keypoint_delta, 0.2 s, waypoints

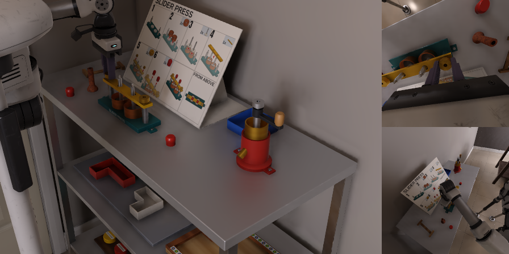R -251 645 1378, 0 100 -1, -53 1 85, 27. Base. Camera 745, 0 52 85, 100 1 0

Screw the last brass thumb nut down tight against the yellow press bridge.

R499500500507500492495500510
